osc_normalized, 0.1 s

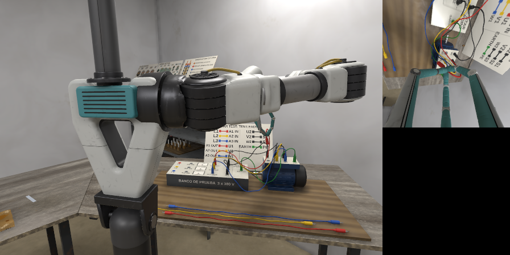R 618 -371 1201, 37 -26 -89, 88 -21 43, 0, tips 0 -3 197, 4 1 201, -5 2 201. Base. Camera -462 -307 1461, 94 26 -21, 26 -97 -3

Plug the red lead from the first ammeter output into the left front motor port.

[0.046, -0.018, -0.055, 0.033, -0.079, -0.070, 0.35, 0.000, 0.000, 0.000, 0.000, 0.000, 0.000, 0.000, 0.000, 0.000, 0.000, 0.000, 0.000]
